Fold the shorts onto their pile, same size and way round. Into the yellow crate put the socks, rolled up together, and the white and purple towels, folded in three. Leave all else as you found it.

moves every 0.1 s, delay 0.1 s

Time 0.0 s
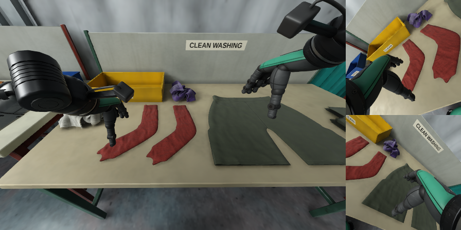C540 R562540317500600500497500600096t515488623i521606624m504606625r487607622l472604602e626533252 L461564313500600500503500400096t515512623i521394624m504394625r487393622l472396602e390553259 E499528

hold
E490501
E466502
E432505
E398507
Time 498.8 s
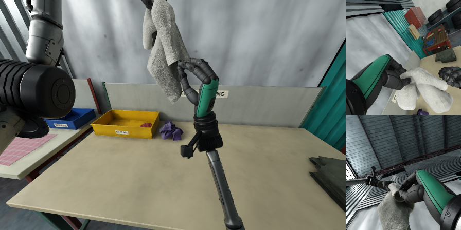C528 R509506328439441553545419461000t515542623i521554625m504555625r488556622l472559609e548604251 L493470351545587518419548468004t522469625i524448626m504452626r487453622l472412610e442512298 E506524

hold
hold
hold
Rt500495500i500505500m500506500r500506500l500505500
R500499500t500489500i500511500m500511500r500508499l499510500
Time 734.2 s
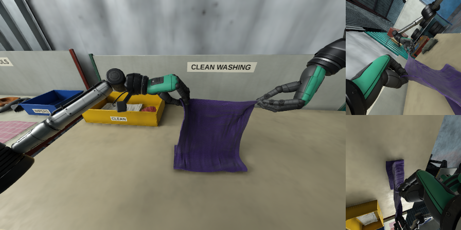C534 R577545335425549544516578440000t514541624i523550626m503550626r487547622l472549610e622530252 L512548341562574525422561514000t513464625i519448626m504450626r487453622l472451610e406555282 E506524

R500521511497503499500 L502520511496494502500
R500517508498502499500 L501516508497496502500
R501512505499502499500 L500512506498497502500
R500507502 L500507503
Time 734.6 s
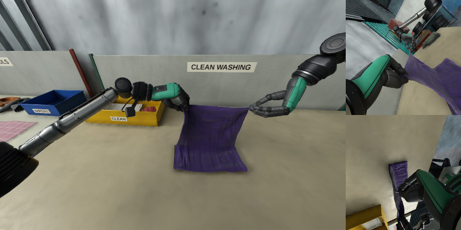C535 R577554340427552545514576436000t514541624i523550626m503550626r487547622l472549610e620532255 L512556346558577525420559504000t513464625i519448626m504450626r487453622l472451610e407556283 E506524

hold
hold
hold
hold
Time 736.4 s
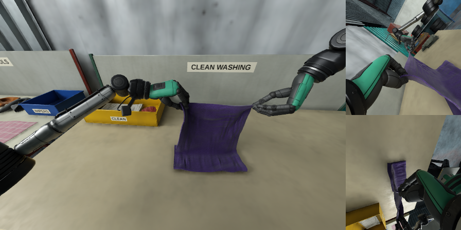C534 R577548336426550544516578439000t514541624i523550626m503550626r487547622l472549610e622531253 L512551342561575525421561511000t514464625i519448626m504450626r487453622l472451610e405556282 E506524

R499479483504496501500 L498480482505507497500
R499480482504496501500 L497482482505507497500
R499483481503496501500 L497484481505507497500
R499484481503496501500 L497485481505507498500
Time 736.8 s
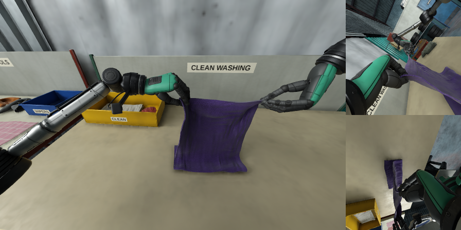C534 R577540330423547543518581444000t514541624i523550626m503550626r487547622l472549610e624529248 L511543335567570525425563523000t514464625i519447626m504450626r487453622l472451610e404556281 E506524

R498486480503496502500 L498486480505507497500
R498487479504496502500 L498488479505506497500
R499488478504496502500 L497489478505506496500e492501494
R498488477503496501500 L497489477505505496500
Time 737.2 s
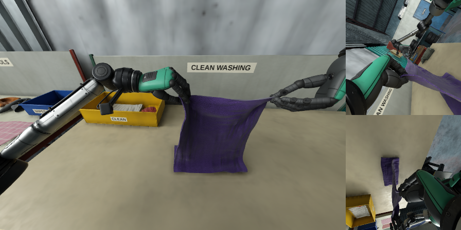C534 R576534321420543541519584449000t514541624i523550626m503550626r487547622l472549610e627529242 L511537327571566524430563534000t514464625i519447626m504450626r487453622l472451610e403557279 E506524

R498489476503496501500 L497490476505505496500
R498489475504496502500 L497491475505505496500
R499491474504496502500 L497493474504505496500
R499494474503496502500 L497495473504505496500
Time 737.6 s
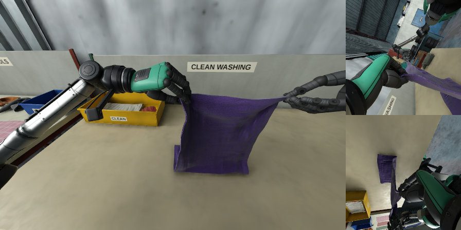C535 R575529311417539539520587455000t514541624i523550626m503550626r487547622l472549610e629529234 L510533317577560523437564543000t514464625i519447626m504450626r487453622l472451610e399557276 E506524

R498496474503495502500 L497497474504505496500
R498499475502495501500 L497500475504504496500e491504487
R498502476501494501500 L497501475503503497500
R498504477501494501500 L497503476502502498500
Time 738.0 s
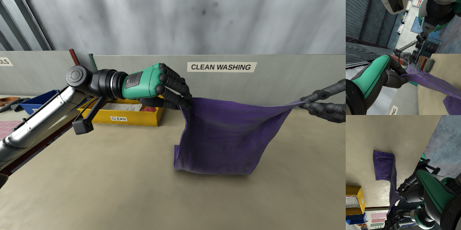C534 R574528301414536535521589460000t514541624i523550626m503550626r487547622l472549610e631531225 L509531307581554522443564551000t514464625i519447626m504450626r487453622l472451610e396560271 E506524

R499505479501494500500 L497505478501502498500
R499504484500495500500 L498506483501502498500
R499504489500497500500 L499505488501502499500
R499502494
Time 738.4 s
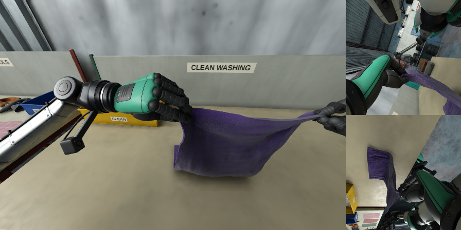C534 R574530292411535529523590463000t514541624i523550626m503550626r487547622l472549610e632532219 L508533298583551521446565554000t514464625i519447626m504450626r487453622l472451610e392561266 E506524

R500501497500499500500 L500500498
hold
hold
hold
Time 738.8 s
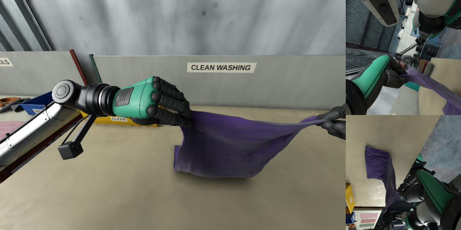C534 R574530290410535528524590463000t514541624i523550626m503550626r487547622l472549610e632532217 L508534296584551521447564555000t514464625i519447626m504450626r487453622l472451610e392562265 E506524

R500499500
hold
hold
hold
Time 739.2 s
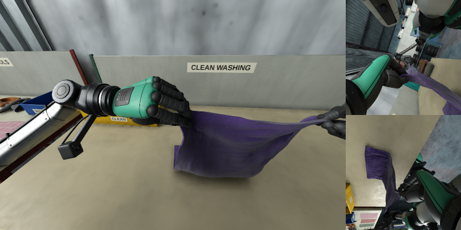C534 R574530290410535528524590463000t514541624i523550626m503550626r487547622l472549610e632532217 L508534296583551521447565555000t514464625i519447626m504450626r487453622l472451610e392562265 E506524

hold
hold
hold
hold
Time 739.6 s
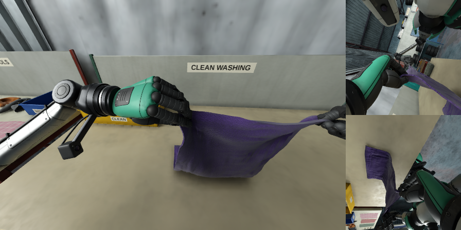C534 R574530291410535528524590463000t514541624i523550626m503550626r487547622l472549610e632532217 L508534296583551521447565555000t514464625i519447626m504450626r487453622l472451610e392562265 E506524

hold
hold
hold
hold
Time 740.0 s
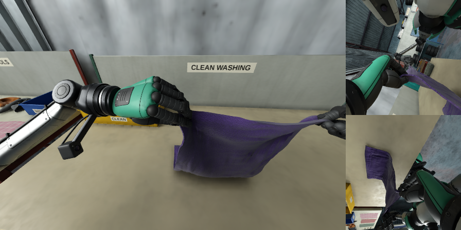C534 R574530291410535528524590463000t514541624i523550626m503550626r487547622l472549610e632532217 L508534296583551521447565555000t514464625i519447626m504450626r487453622l472451610e392562265 E506524

hold
R500501498 L500503497
R500503495500499500500 L499507495
R499504494 L499508494
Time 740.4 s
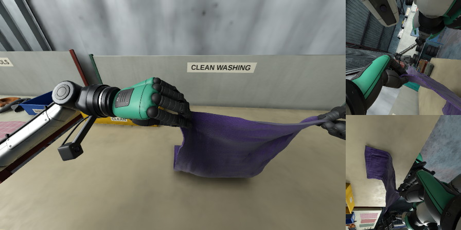C534 R574531290410535528524590463000t514541624i523550626m503550626r487547622l472549610e632532217 L508535296583551521447565555000t514464625i519447626m504450626r487453622l472451610e392562265 E506524

R499504494500498500500 L499508493
R499504494 L499508493
R500504494500498500500 L499508494e495499493
R500503496 L500505496e496499496
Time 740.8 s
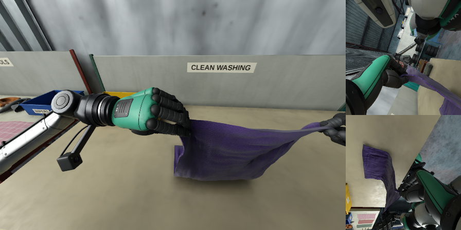C534 R573532288410535526524590464000t514541624i523550626m503550626r487547622l472549610e632532214 L508538293583551521447564555000t514464625i519447626m504450626r487453622l472451610e390563262 E506524

Le498499498
hold
hold
hold
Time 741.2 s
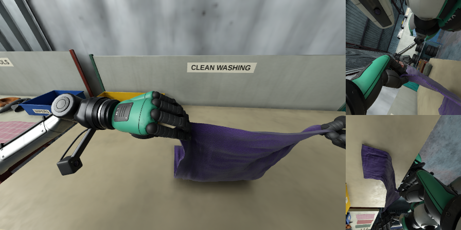C534 R573533287410535525525590464000t514541624i523550626m503550626r487547622l472549610e632532213 L508539293583551521447564555000t514464625i519447626m504450626r487453622l472451610e390562261 E506524

hold
hold
L500499500500500499500
hold
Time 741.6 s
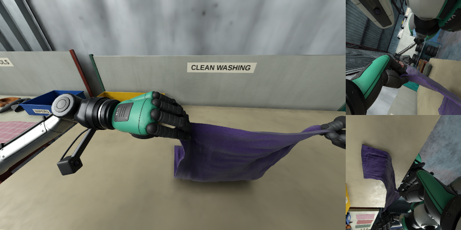C534 R573533287410535525525590464000t514541624i523550626m503550626r487547622l472549610e632532213 L508539293583551521447564555000t514464625i519447626m504450626r487453622l472451610e390562261 E506524

hold
L500500501
R500499505500501500500 L500500505500499501500
R501500510499503500500 L501500510499498502500
